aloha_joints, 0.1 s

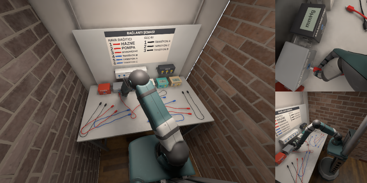R joints -24 54 96 1 135, 650 279 43, 52 70 -49, 5 -60 -80, 2, tips 18 34 124, 16 58 125, 7 45 63. Torso joints 724. Base. Head -7 50. Camera 17 164 811, 64 -8 -77, -12 -99 0
[-0.422, 0.939, 1.671, 0.021, 2.360, 0.03, 0.018, 0.034, 0.124, 0.016, 0.058, 0.125, 0.007, 0.045, 0.063, 0.724, 0.000, 0.000, 0.000, -0.119, 0.874]

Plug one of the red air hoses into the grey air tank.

[-0.419, 0.944, 1.659, 0.028, 2.358, 0.00, 0.018, 0.044, 0.121, 0.017, 0.049, 0.121, 0.007, 0.045, 0.063, 0.724, 0.000, 0.000, 0.000, -0.119, 0.875]
